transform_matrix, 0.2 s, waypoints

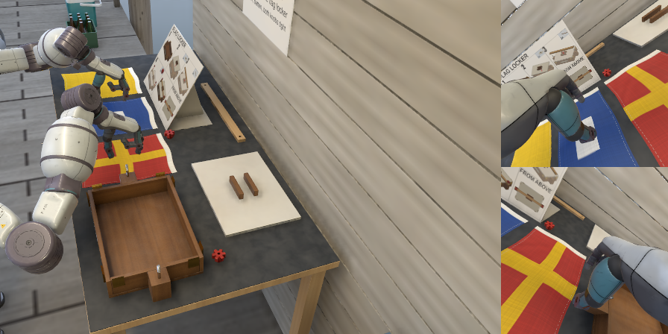R 695 -184 101, -1 -1 -100, 100 -1 -1, 46, tips 22 10 153, 22 98 154, 9 55 93. L 705 129 126, -1 1 -100, -100 1 1, 46, tips 22 -10 153, 22 -98 154, 8 -55 93. Base. Camera 551 -1469 1050, 33 71 -62, 93 -37 7
right matrix: 0.012 1.000 -0.013 0.695 1.000 -0.012 -0.009 -0.184 -0.009 -0.013 -1.000 0.101; gripper: 0.046; thumb: 0.022 0.010 0.153; index: 0.022 0.098 0.154; middle: 0.009 0.055 0.093
left matrix: -0.005 -1.000 -0.009 0.705 -1.000 0.005 0.008 0.129 -0.008 0.010 -1.000 0.126; gripper: 0.046; thumb: 0.022 -0.010 0.153; index: 0.022 -0.098 0.154; middle: 0.008 -0.055 0.093
base: 0.000 0.000 0.000

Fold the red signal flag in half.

right matrix: 0.011 1.000 -0.008 0.696 1.000 -0.011 -0.005 -0.182 -0.005 -0.008 -1.000 0.098; gripper: 0.042; thumb: 0.022 0.011 0.153; index: 0.022 0.096 0.154
left matrix: -0.014 -1.000 -0.013 0.703 -1.000 0.014 0.001 0.071 -0.001 0.013 -1.000 0.112; gripper: 0.041; thumb: 0.022 -0.011 0.153; index: 0.022 -0.096 0.154
